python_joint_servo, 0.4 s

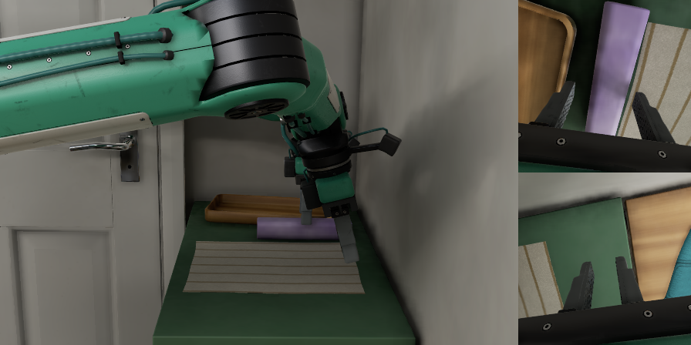R joints 102 16 -113 80 -90 70 -96, 711 -65 979, 25 -8 -97, -34 -94 0, 26. L joints 91 22 -117 38 112 -75 -8, 809 325 911, 0 0 -100, -35 -94 0, 68. Torso joints 654. Base. Camera 265 -937 1332, 32 92 -24, 94 -33 1
right.servo_j([1.782, 0.278, -1.979, 1.390, -1.576, 1.226, -1.678])
right.gripper.move(0.026)
left.servo_j([1.593, 0.387, -2.041, 0.664, 1.951, -1.305, -0.134])
left.gripper.move(0.068)
torso.move(0.654)
base.move(0.000, 0.000, 0.000)

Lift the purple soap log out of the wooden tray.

right.servo_j([1.782, 0.280, -1.979, 1.392, -1.576, 1.225, -1.676])
left.servo_j([1.557, 0.364, -2.078, 0.622, 1.985, -1.264, -0.156])
